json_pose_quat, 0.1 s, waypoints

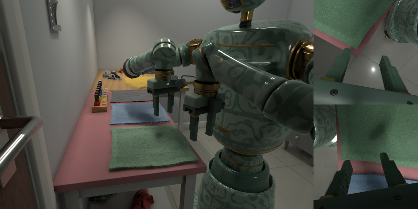R 388 -103 882, -1 0 -100, 100 -1 -1, 49. L 389 98 879, 0 0 -100, -100 0 0, 51. Base. Camera 764 450 1132, -50 -80 -32, -85 53 2
{"right": {"position": [0.388, -0.103, 0.882], "rotation": [0.004, -0.711, -0.703, 0.003], "gripper": 0.049}, "left": {"position": [0.389, 0.098, 0.879], "rotation": [0.002, 0.708, -0.707, -0.002], "gripper": 0.051}, "base": [0.000, 0.000, 0.000]}

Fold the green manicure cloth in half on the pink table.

{"right": {"rotation": [0.005, -0.712, -0.702, 0.001]}, "left": {"position": [0.390, 0.098, 0.878], "rotation": [0.002, 0.708, -0.706, -0.001]}, "base": [0.000, 0.002, -0.004]}
